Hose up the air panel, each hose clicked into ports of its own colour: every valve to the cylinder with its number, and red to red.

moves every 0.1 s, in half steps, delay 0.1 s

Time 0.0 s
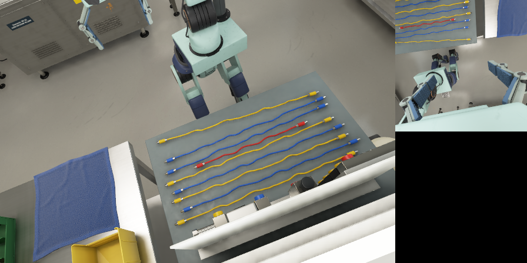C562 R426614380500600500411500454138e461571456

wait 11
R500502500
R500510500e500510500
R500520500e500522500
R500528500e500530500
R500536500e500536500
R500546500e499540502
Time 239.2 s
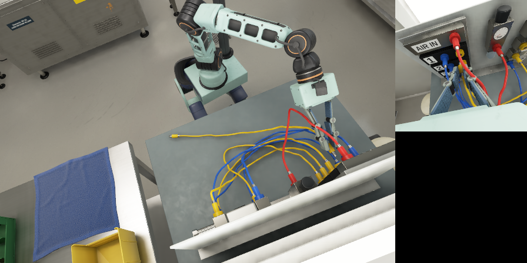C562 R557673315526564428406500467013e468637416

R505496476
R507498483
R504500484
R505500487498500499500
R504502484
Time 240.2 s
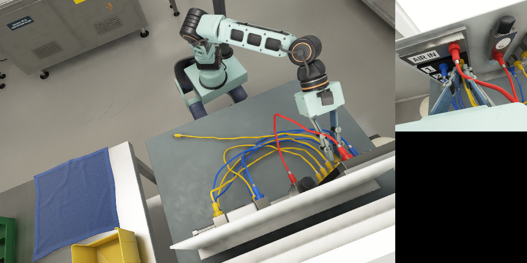C562 R559672308525564427406500467013e470641408

R507506462
R504506463494502498500
hold
hold
R504504476498500499500
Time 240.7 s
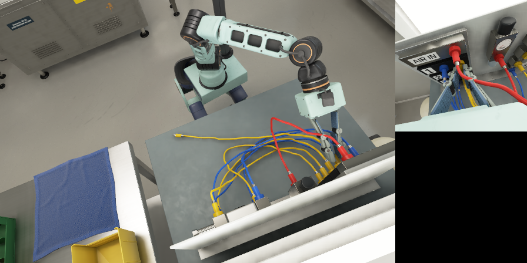C562 R559672307526563427406500467013e471641407

R503504488500500500500
R503502499502500501500
R501502507
R501502507504498502500
hold
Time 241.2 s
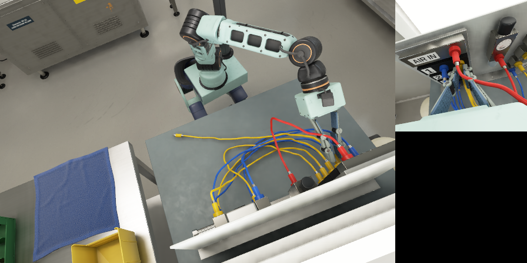C562 R559672307526563427406500467013e470641408

hold
hold
R500500500500500500500
hold
hold
R501498503
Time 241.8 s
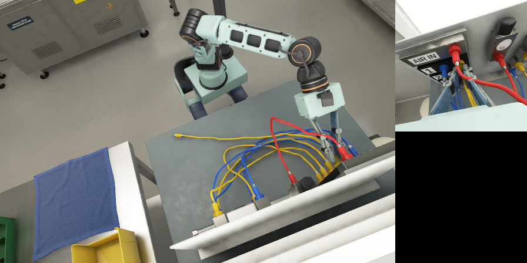C562 R559672307526563427406500466013e470641408

R501498503502500501511
hold
hold
hold
R496500498
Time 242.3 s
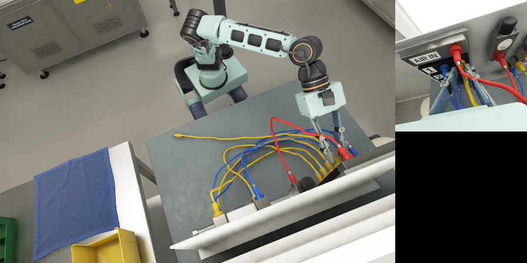C562 R560672307526564427406500466024e470641408

R498502499502500501500e496506490
R498500499504500502500e494512478
Re491514475
R495494511
R490486530
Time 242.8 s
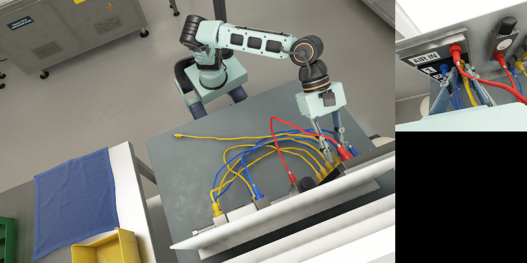C562 R559672307525565428406500467024e469643404

R482476555500500500500
R473474571502504501500e476470564
R468478578502506501500
R470486574504508502500e492470588
R469492570506510502500e499478582
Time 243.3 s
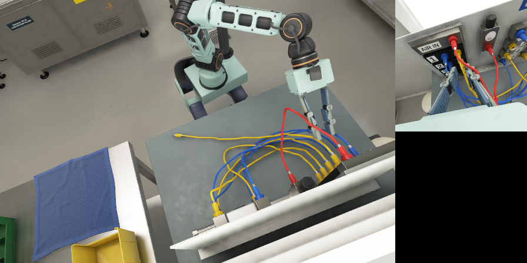C562 R553666324523565428405500470024e464636418

R471494570506510502500e485486559
R469496571506510502500e463498526
R464496574506510500500
R452498580506516500500
R439500581506522502500e451508499
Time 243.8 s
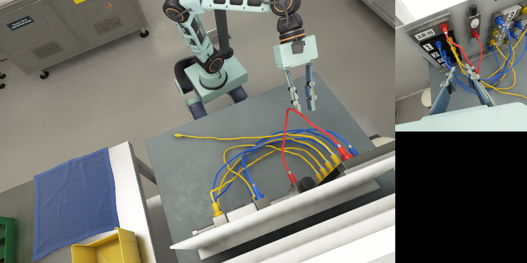C562 R544665344515568429402500479024e457633431

R428510572507528503500e458508498
R420518554508534501500e466508504
R418526536508536501500e475506507
R417530523508538501500e482504508
R421534509509538499500e486502507
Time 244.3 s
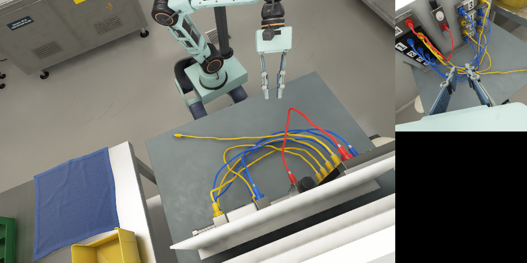C562 R523670359494572431400499507024e445636432

R424534501509538499500e488502508
R421536498507538499500e490502509
R421536498507538499500e488502508
R420536500507536499500e488502508
R422536501504536500500e485502509
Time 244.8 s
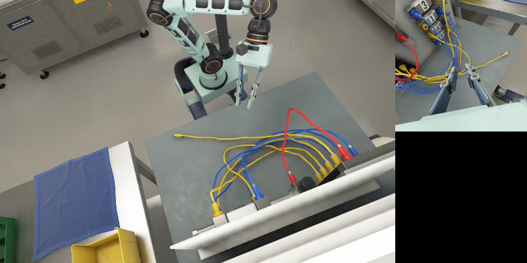C562 R502679359473577442409499541024e441637434

R421536502505536498500e485504509
R419538502505536498500e483506510
R416540505505536498500e481506510
R416540505505536498500e478506511
R413542508504536495500e475508514
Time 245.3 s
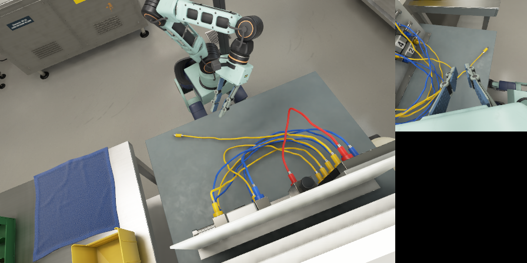C562 R479690360457580458428498570024e435638437

R411544511504536495500e472510517
R410546515504534495500e472512517
R410548515504534495500e471514518
R417546514502532496500e475512518
R428546512502528496500e481508514
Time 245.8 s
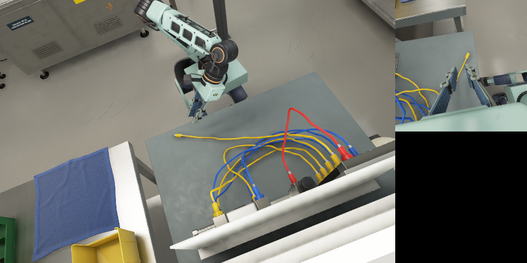C562 R454703363450583476455499589024e427641441

R438546509501524498500e489504511
R453542505501520498500e496502505
R472534499500514500500e503500499
R482528497500508500500
R493516497500504500500
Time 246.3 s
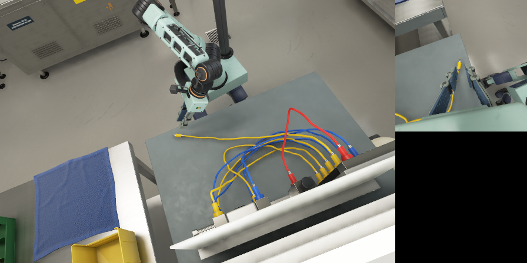C562 R441714364448584487473498596024e425643443

hold
R502500501
hold
R500502500
R497506497498506504500
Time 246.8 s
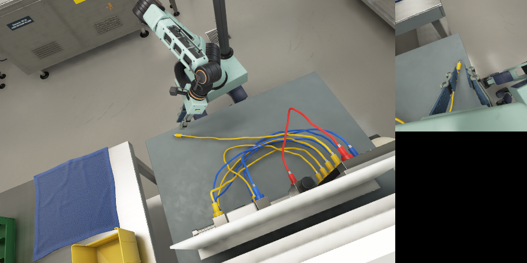C562 R440716364448584488474498597024e425642443

R496512494499512508500
R496518490497520514500
R492522488495526517500e586468468
R492522488498524516500e590474465
R492520488498522514500e572484460
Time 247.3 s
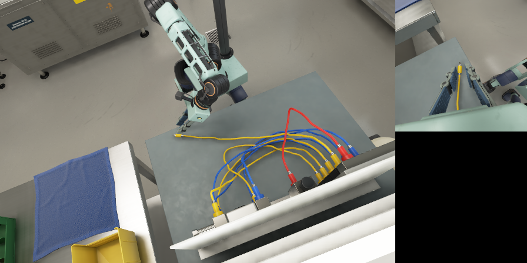C562 R438720362437578495491499600024e439637438

R492520488497522514500e530502443
R492528488498522514500
R494534489500518515500
R499534493500510515500
R499530497500506511500
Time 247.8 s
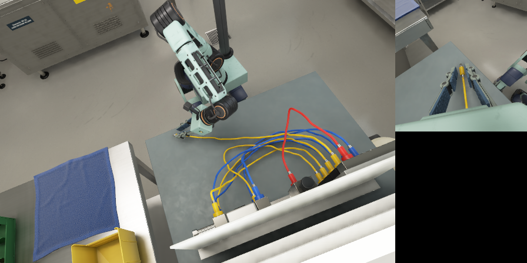C562 R436727359427568508511500599024e446639421

R501524498500502506500
R500516500501500503500
hold
R500504500
R500504500500500500490
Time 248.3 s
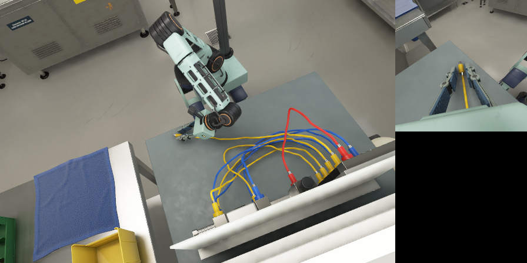C562 R436732359424564510513500599024e444642412

R500504500500500500490
R500504500501500498490
R499504497501498498481
hold
hold
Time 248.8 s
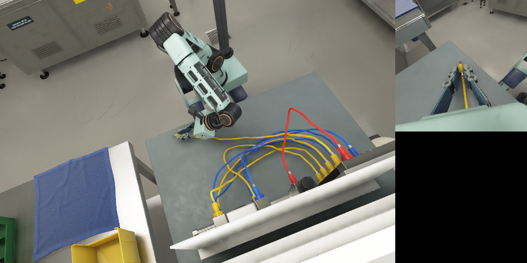C562 R437732359424564510512500599015e444643412

hold
hold
hold
hold
R500486500
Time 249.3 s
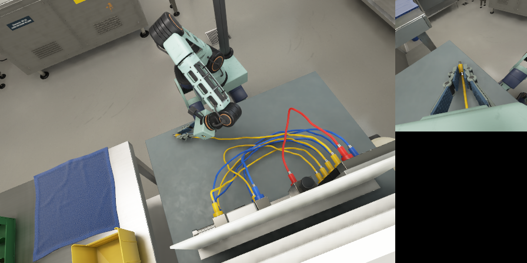C562 R436732359424564510512500599013e444643412

R501468498
R509450495498490499500
R518444488500480500500
R526450485500472500500
R528462479500466500500
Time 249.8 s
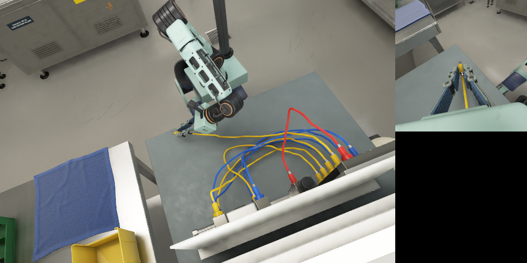C562 R439721357424565501502500600013e448638420

R529468477499464502500
R529472477500464500500
R531476478500464500500
R531476478500464500500e470502531
R527476476500464500500e425514508
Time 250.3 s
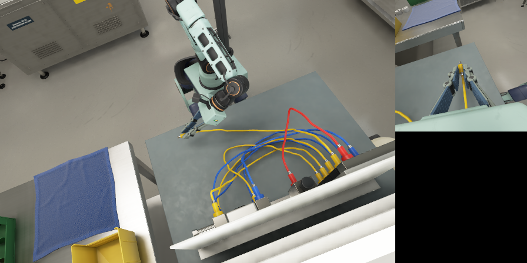C562 R447713351427564476468500595013e457632436

R527474476499464497500e417518503
R531474476500464500500e430518502
R529474475499464502500e437520500
R527476476500464500500
R527476476500464500500
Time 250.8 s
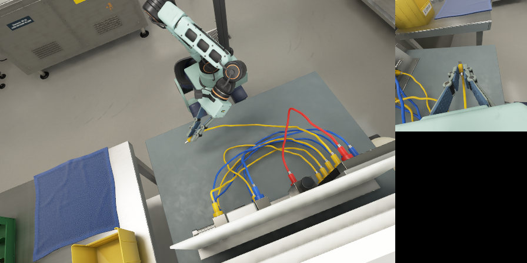C562 R456706344440564452437500578013e438637437

R527478476500464500500
R529478475500464500500e446528500
R527476476500464500500e445532497
R528476475498464499500e448532496
R527476476498464499500e452532496
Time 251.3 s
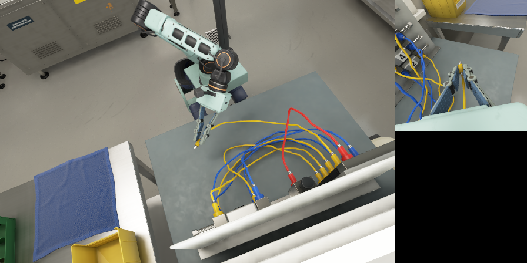C562 R463699338461564434414500551013e423645437

R528478475500464500500e455532495
R528476475500464500500e456534491
R528476473500464500500e458536485
R527478470500464500500
R530480465500464500500
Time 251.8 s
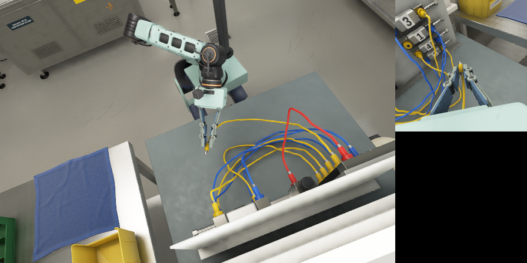C562 R471693331485564425402500519013e411654435

R532482459500462500500e472536467
R536484450498462499500e478538454
R539490436498464499500e489534442
R544494423500466500500e501530429
R544500412500470500500e513528421
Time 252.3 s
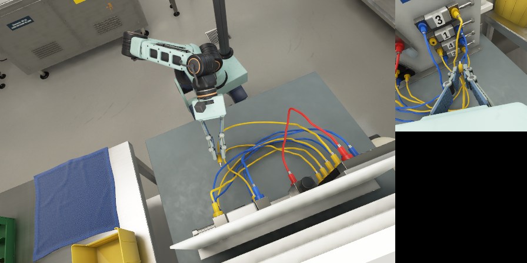C562 R481688316512565425401500485013e405663424

R544506412498476499500e521526422
R551506428498482499500e528518431
R557504445498486499500e532508442
R555502475e532496463
R551500497497498501500e527488481
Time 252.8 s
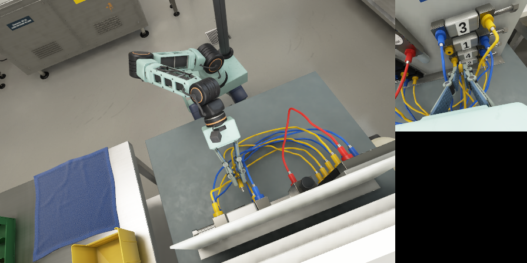C562 R495689297526565428406500466013e412668403

R542498504
R529500503
R516500502
R506498502
hold
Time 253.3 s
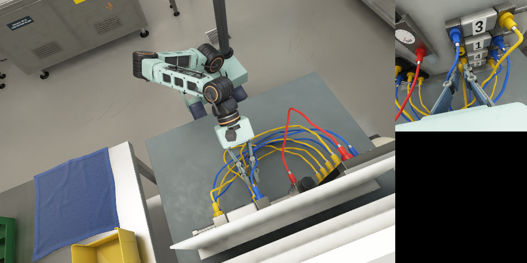C562 R503689297526564428406500466013e417665400

hold
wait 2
R497494486
R494488472499502497500
R497492471
R503496476
